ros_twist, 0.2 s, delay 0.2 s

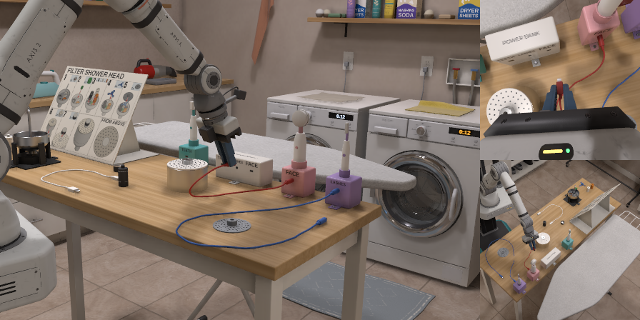R 665 44 91, 37 1 -93, 5 -100 0, 12. Base. Camera -149 -1018 434, 61 76 -25, 78 -62 2

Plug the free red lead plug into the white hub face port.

twist: {linear: {x: 0.105, y: 0.025, z: -0.089}, angular: {x: 0.00, y: 0.01, z: 0.07}}
gripper: {position: 0.000}
cmd_vel: {linear: {x: 0.000, y: 0.000}, angular: {z: 0.00}}
